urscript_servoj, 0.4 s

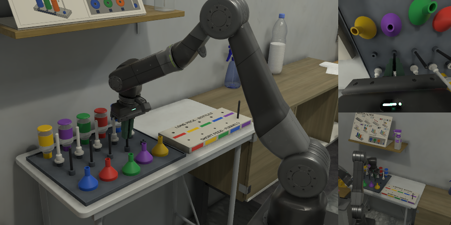R joints -10 40 77 -3 55 22, 634 24 71, 14 -3 -99, 18 98 0, 7. Torso joints 308. Base. Camera -124 902 641, 51 -76 -39, -82 -57 2
servoj([-0.1752, 0.7030, 1.3410, -0.0601, 0.9667, 0.3891])
rq_move(239)
set_torso([0.308])
set_base([0.000, 0.000, 0.0000])

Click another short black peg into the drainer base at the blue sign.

servoj([-0.1633, 0.6700, 1.3309, -0.0559, 1.0089, 0.3730])
rq_move(255)
set_base([0.000, 0.000, -0.0003])
